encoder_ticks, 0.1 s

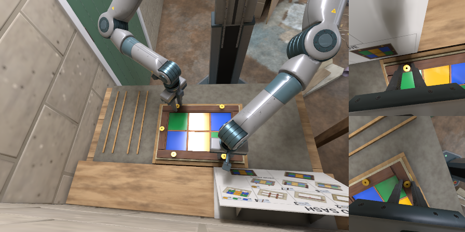R joints 24 49 -57 114 45 -85 -1, 426 -292 77, 0 0 -100, -82 57 0, 30. L joints 60 -8 -84 37 -117 73 46, 673 -72 78, 0 0 -100, -3 -100 0, 30. Torso joints 923. Base. Camera 880 -162 881, -44 -15 -89, -8 99 -13
2317,2606,1401,3343,2563,1080,2036,30,2732,1954,1093,2472,722,2878,2574,30,923,0,0,2048

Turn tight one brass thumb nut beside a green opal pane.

2384,2632,1306,3343,2591,1128,1643,30,2721,1953,1126,2473,688,2889,3003,30,923,0,0,2048
